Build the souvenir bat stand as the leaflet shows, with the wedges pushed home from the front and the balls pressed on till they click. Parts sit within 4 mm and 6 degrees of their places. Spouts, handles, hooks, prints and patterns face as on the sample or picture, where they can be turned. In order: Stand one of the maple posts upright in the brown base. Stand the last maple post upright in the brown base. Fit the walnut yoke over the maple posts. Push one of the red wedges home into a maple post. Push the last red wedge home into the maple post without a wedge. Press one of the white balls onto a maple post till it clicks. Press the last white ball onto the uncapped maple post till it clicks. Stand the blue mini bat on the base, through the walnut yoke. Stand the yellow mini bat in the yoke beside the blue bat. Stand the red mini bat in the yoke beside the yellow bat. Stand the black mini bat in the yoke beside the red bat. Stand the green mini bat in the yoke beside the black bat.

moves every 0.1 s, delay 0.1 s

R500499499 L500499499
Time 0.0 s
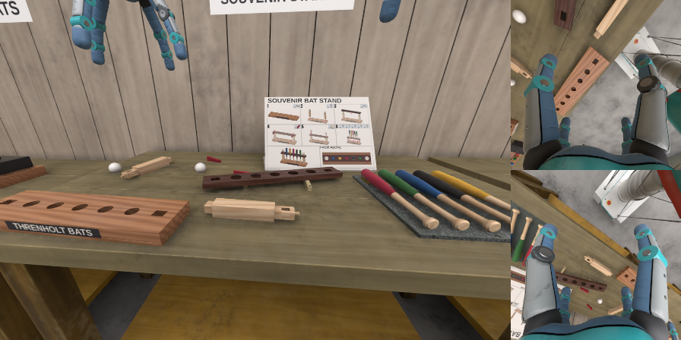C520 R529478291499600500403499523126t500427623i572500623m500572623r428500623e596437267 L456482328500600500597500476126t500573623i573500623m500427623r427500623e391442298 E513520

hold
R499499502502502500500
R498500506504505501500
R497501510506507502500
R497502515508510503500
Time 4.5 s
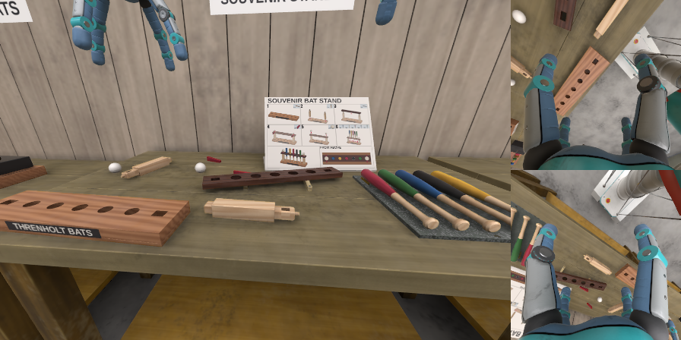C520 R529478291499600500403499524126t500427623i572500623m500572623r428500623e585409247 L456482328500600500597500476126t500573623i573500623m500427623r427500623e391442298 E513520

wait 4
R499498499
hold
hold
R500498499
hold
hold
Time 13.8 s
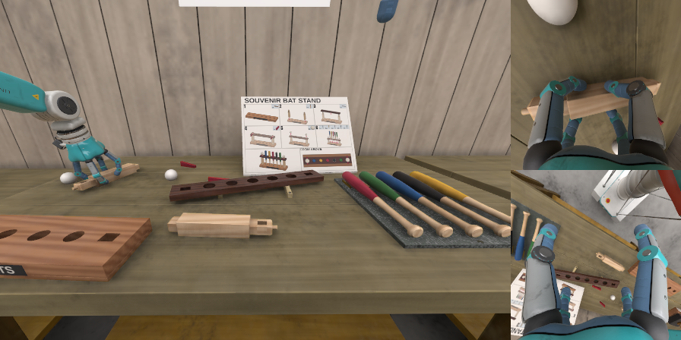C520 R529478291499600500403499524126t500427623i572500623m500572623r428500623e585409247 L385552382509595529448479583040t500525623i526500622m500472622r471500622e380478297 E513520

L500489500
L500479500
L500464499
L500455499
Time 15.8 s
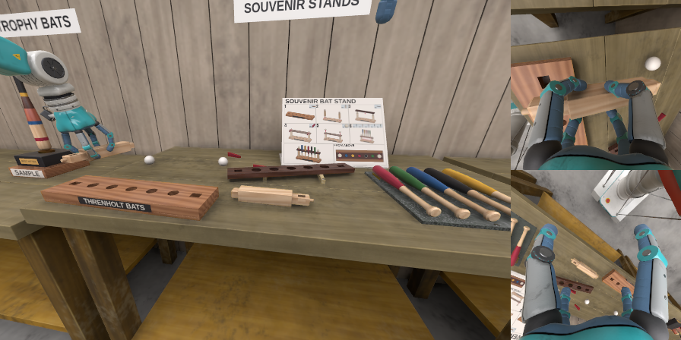C520 R528478291499600500403499524126t500427623i572500623m500572623r428500623e584409245 L385532382508595529448479583040t500525623i526500622m500472622r472500622e376467291 E513520

B459504563
B472504554
Lt500474486m499536479 B485505542
L501499502m499536479
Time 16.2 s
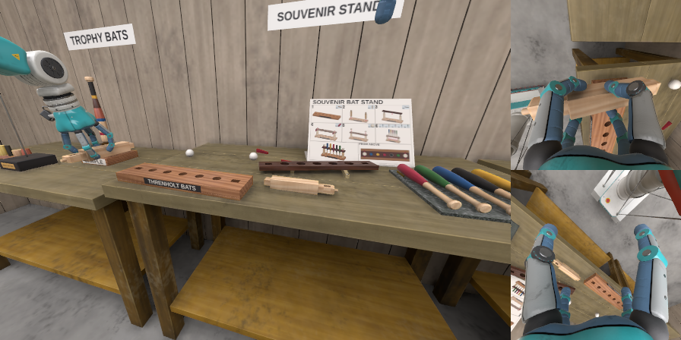C520 R528478291499600501403499524126t500427623i572500623m500572623r428500623e585409247 L385532382509595529448479583040t500525623i526500622m500472622r471500622e377468295 E513520

R501499501 Lm499536479
R502499500 L503499502m499536479
R501498497 Lm499536479
Lm498536479
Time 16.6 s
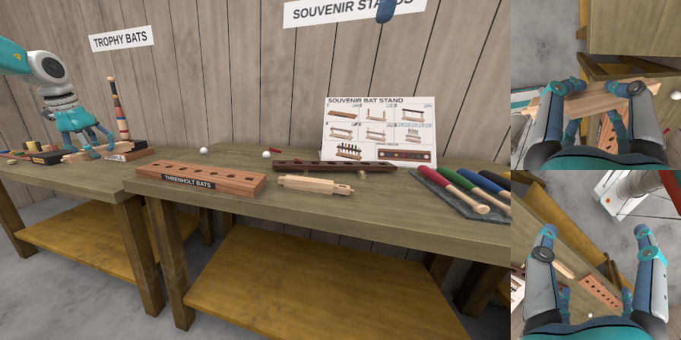C520 R528478291499600500403499524126t500427623i572500623m500572623r428500623e585409246 L385532382509595529448479583040t500525623i526500622m500472622r472500622e377467295 E513520

Lm498536479
Lm498536479
Lm498536479
Lm498536479
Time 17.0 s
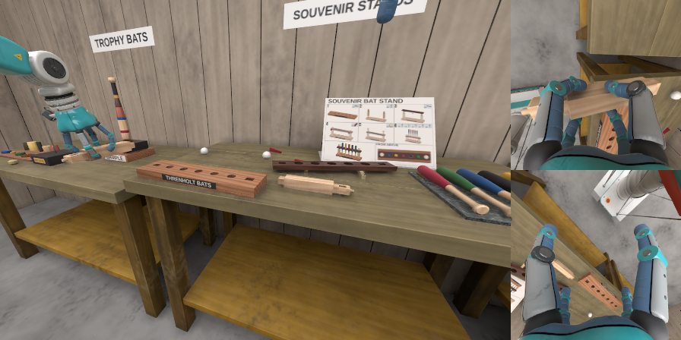C520 R529478291499600500403499524126t500427623i572500623m500572623r428500623e585409246 L385532382508595529448479583040t500525623i526500622m500472622r472500622e378467295 E513520

Lm498536479 B500500500
L501497500502504501500m498536479
L503496501504510502500m498536479
L506494502507518504500m498536479
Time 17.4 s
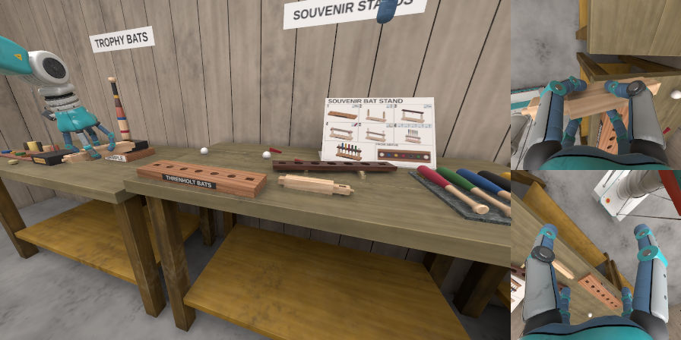C520 R529478291499600500403499524126t500427623i572500623m500572623r428500623e585409247 L386532383509595530450478584040t500525623i526500622m500472622r472500622e377467295 E513520

L508493504510526507500m498536479
L509491505512530509500m498536479
L511491505513531509500m498536479
L510491505514531511500m498536479
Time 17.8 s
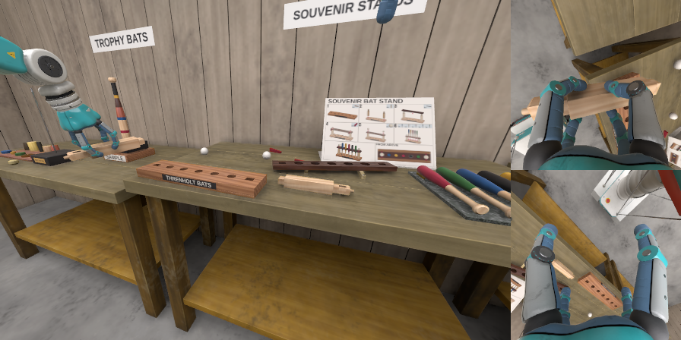C520 R529478291499600500403499524126t500427623i572500623m500572623r428500623e585409247 L390529385513590541491460591040t500525623i526500622m500472622r472500622e374467291 E513520

L510491505515531512500m498536479
L510491506515530513500m498536479
L510491506515529514500m498536479
L511491505516529515500m498536479
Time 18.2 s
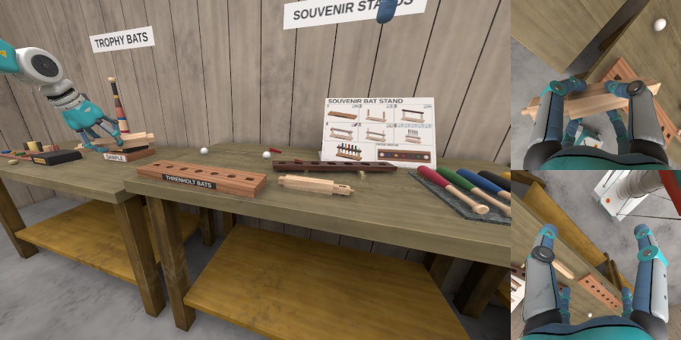C520 R529478291499600500403499524126t500427623i572500623m500572623r428500623e585409247 L394527388518584552534445577040t500525623i526500622m500472622r472500622e372467289 E513520

L510492505516528516500m498536479
L510491505517526517500m498536479
L510492505517526518500m498536479
L511491505518525519500m498536479
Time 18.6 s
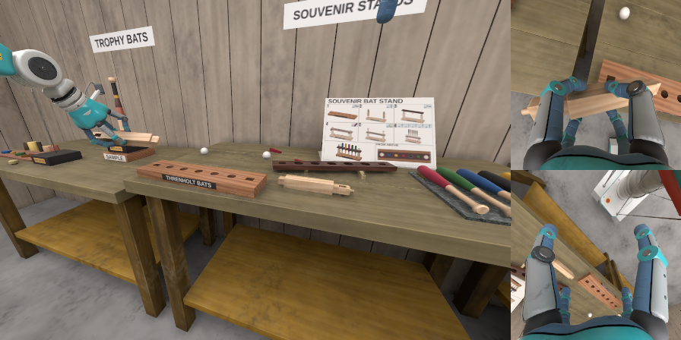C520 R529478291499600500403499524126t500427623i572500623m500572623r428500623e585409247 L398523391523574563573444540040t500525623i526500622m500472622r472500622e370468287 E513520

L511492505518524520500m498536479
L510491506518523521500m497536479
L510492506518522522500m497536479
L511492505519521522500m497536479
